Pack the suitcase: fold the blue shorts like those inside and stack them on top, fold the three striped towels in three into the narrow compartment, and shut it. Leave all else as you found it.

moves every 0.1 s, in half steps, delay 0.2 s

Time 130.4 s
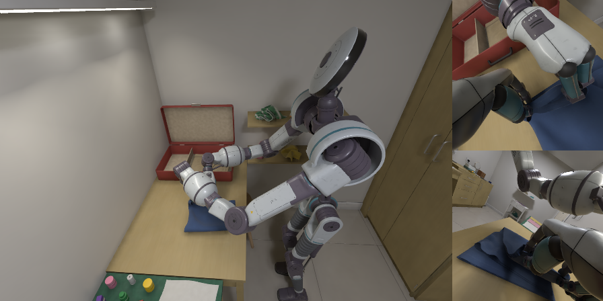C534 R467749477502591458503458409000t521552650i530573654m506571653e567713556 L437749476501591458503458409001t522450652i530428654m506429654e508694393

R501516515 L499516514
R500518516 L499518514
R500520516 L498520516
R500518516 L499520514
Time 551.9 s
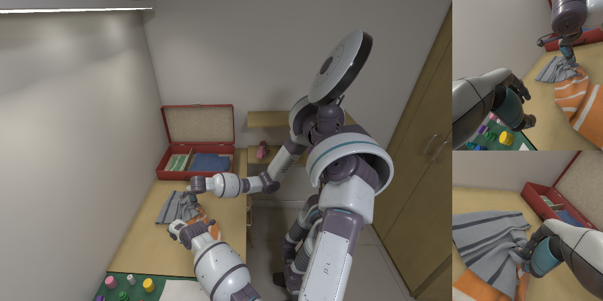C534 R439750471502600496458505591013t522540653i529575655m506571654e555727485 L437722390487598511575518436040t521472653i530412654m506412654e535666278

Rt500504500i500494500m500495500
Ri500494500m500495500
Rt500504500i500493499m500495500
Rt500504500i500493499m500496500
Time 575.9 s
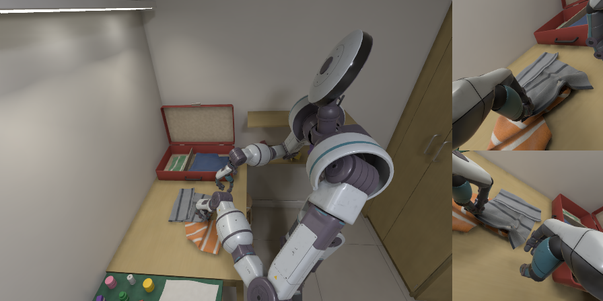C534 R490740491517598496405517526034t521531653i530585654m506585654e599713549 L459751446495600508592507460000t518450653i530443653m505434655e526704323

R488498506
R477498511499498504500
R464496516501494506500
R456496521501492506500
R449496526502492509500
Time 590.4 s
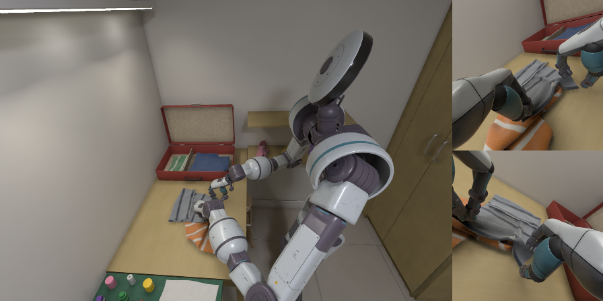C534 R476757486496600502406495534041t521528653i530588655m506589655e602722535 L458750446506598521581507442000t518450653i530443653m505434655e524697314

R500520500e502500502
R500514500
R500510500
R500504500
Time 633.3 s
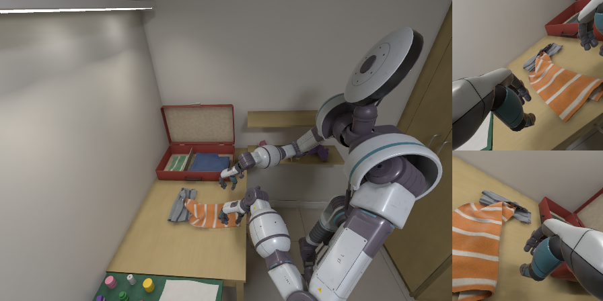C534 R492743496500600500407500537034t521531653i530585655m506586655e614709546 L498739429495600501598505480033t522469653i530415654m506415654e552697312

R477500521500506500500 L524542559500490502500e508542565
R482500516500504500500 L519534543500492502500e508530549
R488498510 L512522529500496502500e505520532
R493498505 L507510516502498502500e503510515
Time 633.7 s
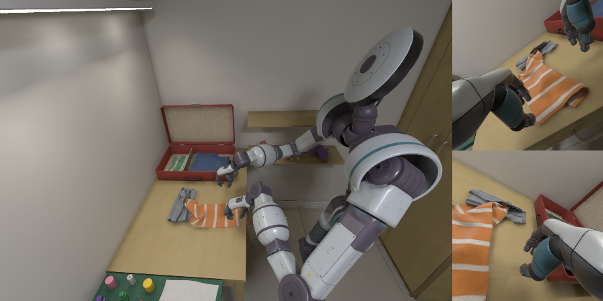C534 R486743501500600500409500542034t521531653i530585655m506586655e611709545 L504749443494600501599506489033t522469653i530415654m506415654e553706327

hold
hold
hold
hold
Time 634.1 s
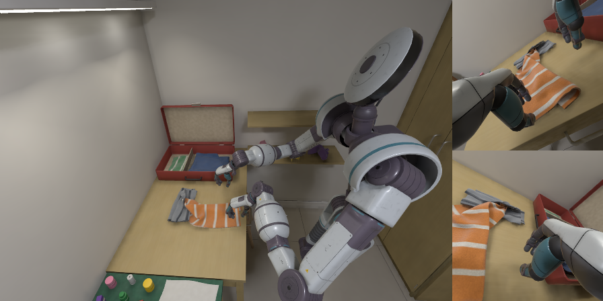C534 R485743502500600500409500542034t521531653i530585655m506586655e610709545 L505751446493600501599507491033t522469653i530415654m506415654e553707329

hold
L500508498
L498516498
L499524496
L498530498
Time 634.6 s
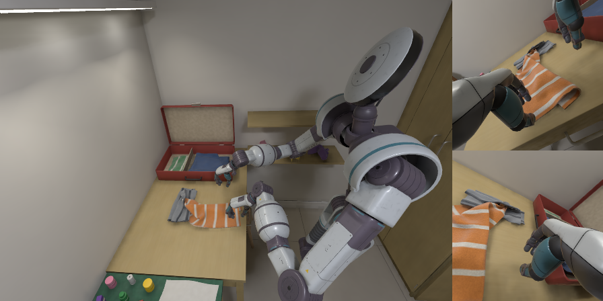C534 R485743502500600500409500542034t521531653i530585655m506586655e610709545 L505752446493600501599507491033t522469653i530415654m506415654e554708328

L500536498
L500536498
L500526500500500500500
L500516500
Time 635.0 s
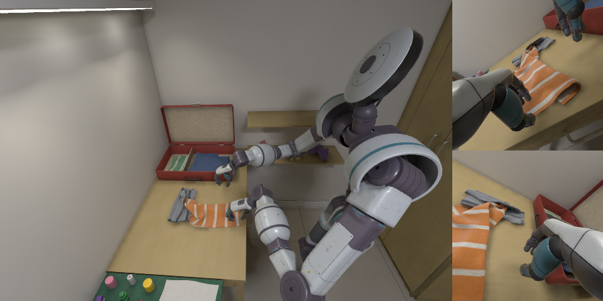C534 R485743502500600500409500542034t521531653i530585655m506586655e610709545 L505759445493600501599507491033t522469653i530415654m506415654e557710328

L500508500
hold
Lt500500501
hold
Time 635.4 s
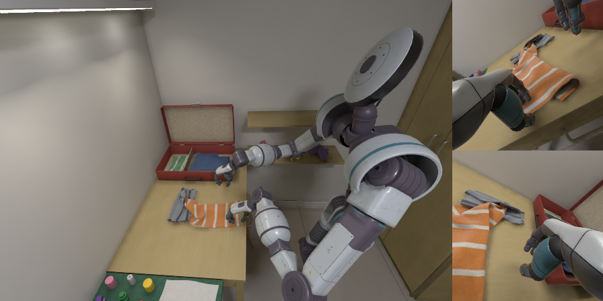C534 R485743502500600500409500542034t521531653i530585655m506586655e610709545 L505762445493600501599507491033t522469653i530415654m506415654e557710328

Li500501500m500501500
L498504500t500497500i500505500m500504500e494496499
L496504499500500502500t500495500
L496504501499500504500i500505500m500504500
L496504501t500494500i500505500m500505500
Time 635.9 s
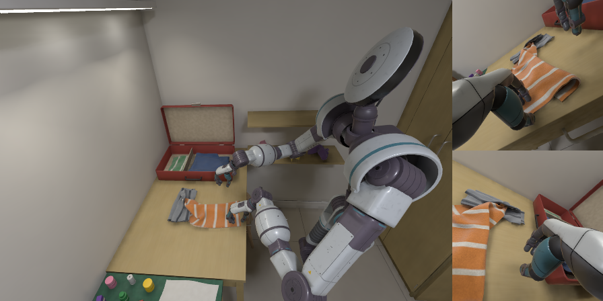C534 R485743502500600500409500542034t521531653i530585655m506586655e610709545 L504761445493600501599507491030t521468653i530418655m506417654e557710328

L494504501501500504500t500494500i500505500
Lt500494500i500505500m500505500
L494506499499500504500t500494500i500505500m500505500
L494506499t500493499i500505500m500505500
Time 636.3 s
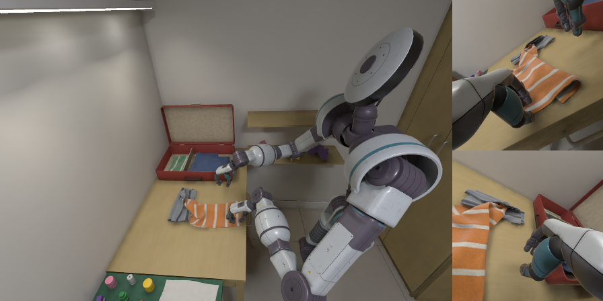C534 R485743502500600500409500542034t521531653i530585655m506586655e610709545 L503761446491600501599509491018t521463654i530424655m506423654e557709328

L494506501t500493499i500505500m500505500
L492506500t500493499i500506500m500505500
Li500506500m500505500
L494506499t500496500i500506500m500505500
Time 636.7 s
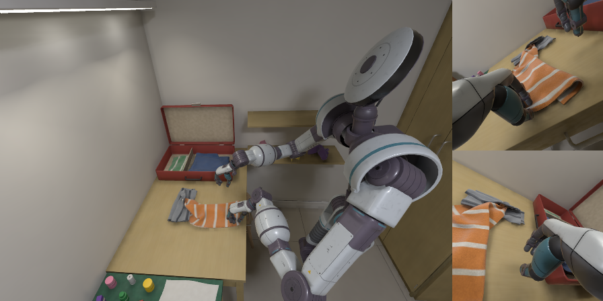C534 R485743502500600500409500542034t521531653i530585655m506586655e610709545 L502762446490600501599510491006t521456653i530431655m506430654e556709328

Lt500495500i500506499m500505500
L498506500t500494500i500506499m500505500
Lt500497499i500503499m500505500
Lt501491498i500507498m500503499
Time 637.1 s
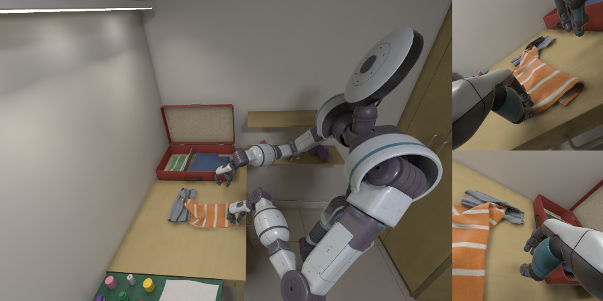C534 R485743502500600500409500542034t521531653i530585655m506586655e610709545 L502761446490599501599510491001t521456654i530434656m506435655e556709329

Lt502480494i499514495m500506497
Lt503470489i499520492m501508495
Lt503467487i498521491m501509495
hold
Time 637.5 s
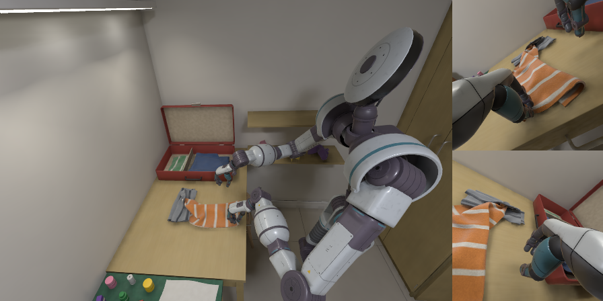C534 R485743502500600500409500542034t521531653i530585655m506586655e610709545 L502761446490599501599510491000t522455654i531435656m506437654e556709329

hold
Li491514494
L500504498
L498496498
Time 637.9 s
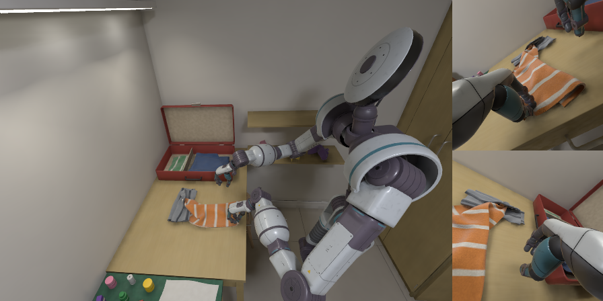C534 R485743502500600500409500542034t521531653i530585655m506586655e610709545 L502762446490599501599510491000t521452654i536440654m506438653e556709329

L498484500i499515493
L498472500
R500500500 L498464502e486488499
L496458501
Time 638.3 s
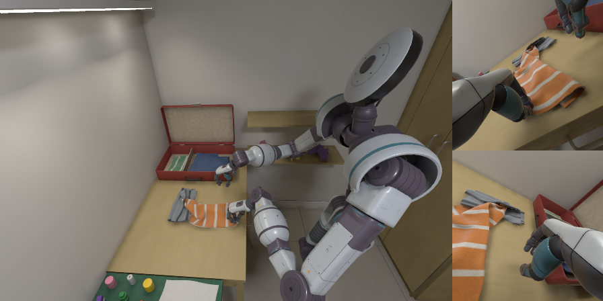C534 R485743502500600500409500542034t521531653i530585655m506586655e610709545 L501758446490599501599510491000t521451653i533442653m506437654e555709328

L491454502i495513494
R500502500500502500500 L491458504
L491464504
L495476503i501517492
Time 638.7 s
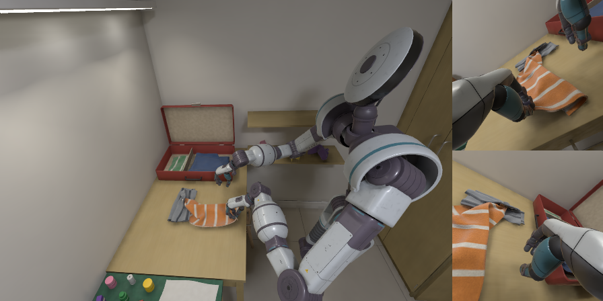C534 R485743502500600500410500543034t521531653i530585655m506586655e610709545 L500749446490599501599510491000t520451653i528440654m506437654e552706329

L497482503
L498490502e492494500
Le494494499
hold
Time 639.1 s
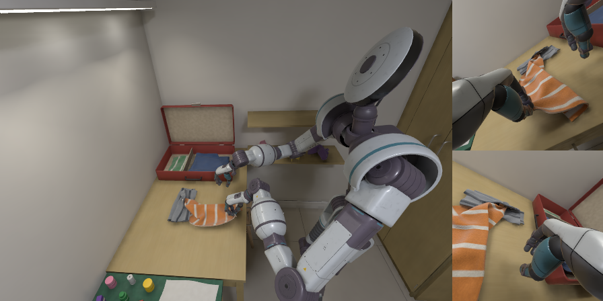C534 R485743502500600500410500543034t521531653i530585655m506586655e610709545 L499745447490599501599510491000t521451653i530440654m506437654e550705330

hold
L497486503500502500500
L493470505
R500500500 L488454508500504498500
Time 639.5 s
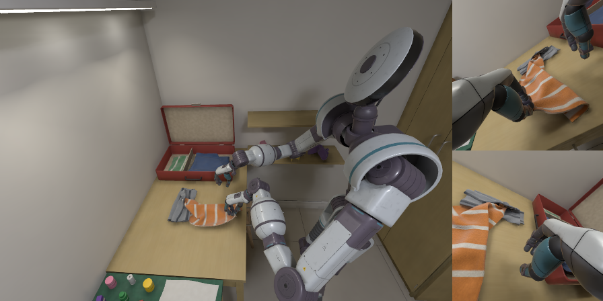C534 R485743502500600500410500543034t521531653i530585655m506586655e610709545 L498744447490599501599510490000t521451653i530440654m506437654e550705330

L486446507499506496500m501509496e470478508
L482436508499506496500e463472508
L479430510499506496500e465470511
L479428510499506496500e464470513
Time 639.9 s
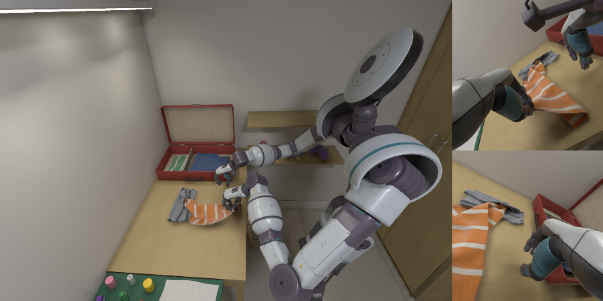C534 R485743502500600500410500543034t521531653i530585655m506586655e610709545 L496734448491600501599509487000t521451653i530440654m506437654e546702331

L480428508499508496500e465470511
L482430506500508500500e470472508
L480426506501508504500e470470506
L480428506503508507500e472468504
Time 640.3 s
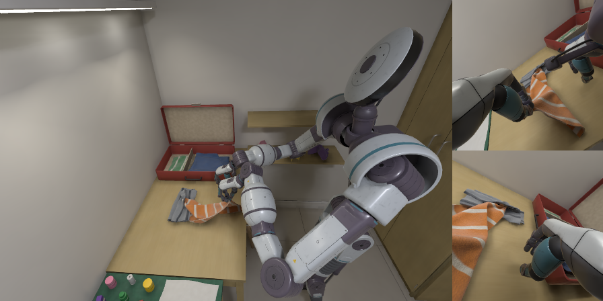C534 R485743502500600500410500543034t521531653i530585655m506586655e610709545 L491716450493600501598507481000t521451653i530440654m506437654e537694334

L480432506503506507500e474470505
L481436504501506506500
L485446505501506504500
L489460504501504504500
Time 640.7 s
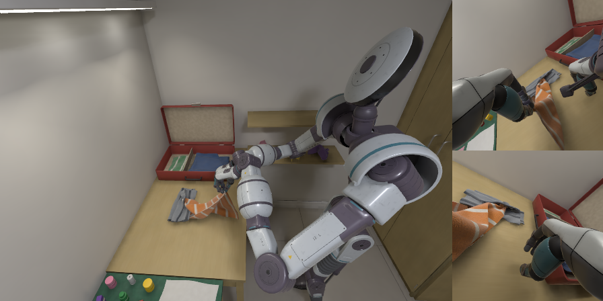C534 R485743502500600500410500543034t521531653i530585655m506586655e610709545 L487702451489599503597511477000t521451653i530440654m506437654e532689334

L491470502501502504500
hold
L498496500500502500500
hold
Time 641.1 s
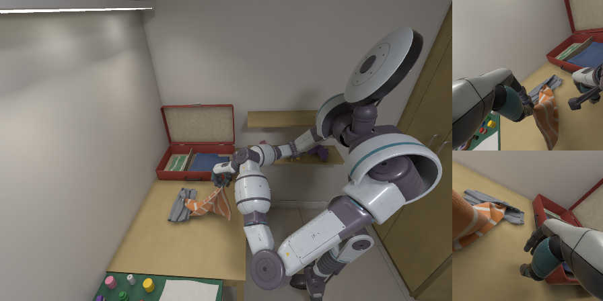C534 R485743502500600500410500543034t521531653i530585655m506586655e610709545 L484694452486599504595515474000t521451653i530440654m506437654e529685335

hold
hold
hold
hold
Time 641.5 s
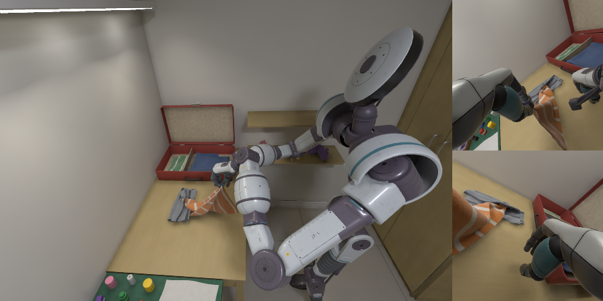C534 R485743502500600500410500543034t521531653i530585655m506586655e610709545 L484694452486599504595514473000t521451653i530440654m506437654e529685335

hold
hold
hold
hold
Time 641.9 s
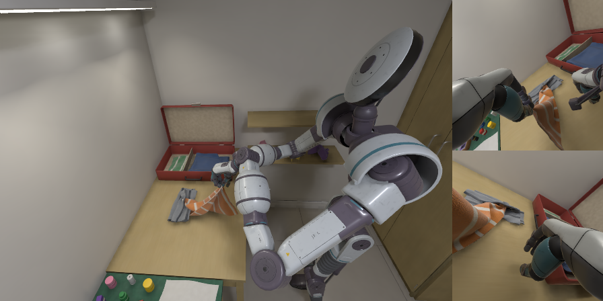C534 R485743502500600500410500543034t521531653i530585655m506586655e610709545 L484694452486599504595514473000t521451653i530440654m506437654e529685335

hold
hold
hold
hold
